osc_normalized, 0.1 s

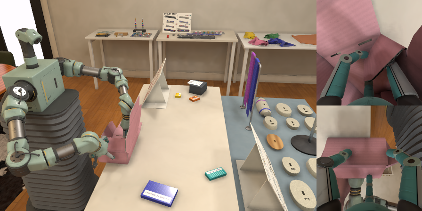R 447 -195 78, 0 65 -76, -86 39 32, 92, tips 0 -54 147, 46 27 147, -46 27 147. L 524 17 16, -1 1 -100, 99 11 -1, 0, tips 0 3 145, 11 -4 145, -6 -5 145. Base. Camera 896 -1203 942, -13 86 -48, 99 14 -2

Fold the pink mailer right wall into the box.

[0.000, 0.000, 0.000, -0.008, -0.016, -0.001, -0.27, 0.000, 0.000, 0.000, 0.000, 0.000, 0.000, 0.014, -0.005, -0.004, 0.000, 0.000, 0.000, 0.000, 0.000, 0.000, 1.00, 0.000, 0.000, 0.000, 0.000, 0.000, 0.000, 0.000, 0.000, 0.000, 0.000, 0.000, 0.000]
